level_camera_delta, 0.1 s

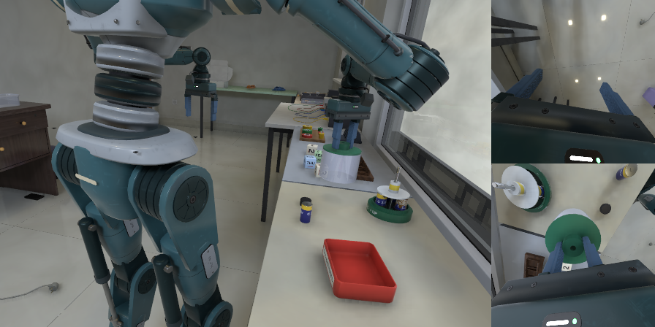R 284 201 790, 0 100 0, -94 0 -34, 37. L -158 200 1102, 0 100 0, -85 0 52, 110. Base. Camera 369, 2 33 94, 100 -6 0

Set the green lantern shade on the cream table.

R500546499500500500494 L500500500
